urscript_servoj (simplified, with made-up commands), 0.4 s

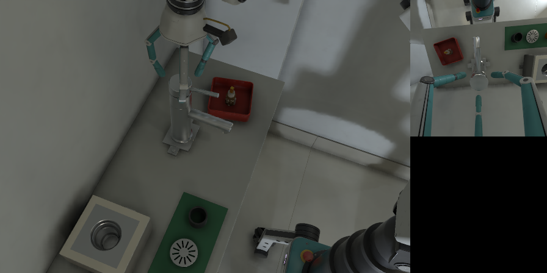R joints 116 38 -93 112 107 -93 22, 548 -106 218, 6 -1 -100, 61 79 3, 70, tips 0 -42 199, 36 21 199, -36 21 200. Torso joints 313. Base. Camera 369 355 840, 13 -49 -86, -95 -31 4
servoj([2.0311, 0.6648, -1.6207, 1.9566, 1.8699, -1.6278, 0.3766])
rq_move(153)
set_thumb([0.000, -0.042, 0.199])
set_index([0.036, 0.021, 0.199])
set_middle([-0.036, 0.021, 0.200])
set_torso([0.313])
set_base([0.000, 0.000, 0.0000])

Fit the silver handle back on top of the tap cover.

servoj([2.1660, 0.7860, -1.5571, 2.1708, 1.7801, -1.5700, 0.4861])
rq_move(139)
set_thumb([0.000, -0.046, 0.199])
set_index([0.040, 0.023, 0.200])
set_middle([-0.040, 0.023, 0.200])
